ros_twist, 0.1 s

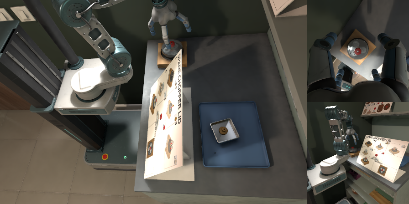R 447 219 178, 17 13 -98, -9 -98 -15, 150, tips 0 -86 158, 84 0 159, 0 82 158, -82 0 158. Base. Camera 495 -516 828, -14 48 -86, 99 5 -13

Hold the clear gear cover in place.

twist: {linear: {x: -0.008, y: -0.010, z: 0.131}, angular: {x: 0.42, y: -0.53, z: 0.00}}
gripper: {position: 0.160}
thumb: {thumb_x: 0.000, thumb_y: 0.000, thumb_z: 0.000}
index: {index_x: 0.028, index_y: 0.000, index_z: -0.009}
middle: {middle_x: 0.000, middle_y: 0.000, middle_z: 0.000}
ring: {ring_x: 0.000, ring_y: 0.000, ring_z: 0.000}
cmd_vel: {linear: {x: 0.000, y: 0.000}, angular: {z: 0.00}}
